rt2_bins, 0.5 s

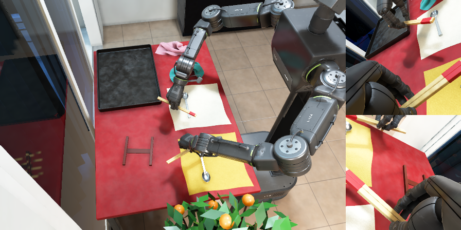R 547 -51 118, 0 0 -100, 62 78 0, 9, tips 14 26 105, 20 48 105, 6 47 105, -9 36 47, -19 35 42. L 534 181 120, 0 1 -100, -45 89 0, 9, tips 13 -25 105, 20 -46 106, 5 -47 106, -8 -36 47, -18 -35 43. Base. Camera 705 749 1161, -10 -58 -81, -99 16 1

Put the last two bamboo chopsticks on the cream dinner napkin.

0 110 106 111 128 128 69 255 128 128 128 128 128 128 128 129 129 128 128 128 128 128 128 113 129 112 127 129 191 255 128 128 128 128 128 128 128 128 128 128 128 128 128 128 128 128 128 128
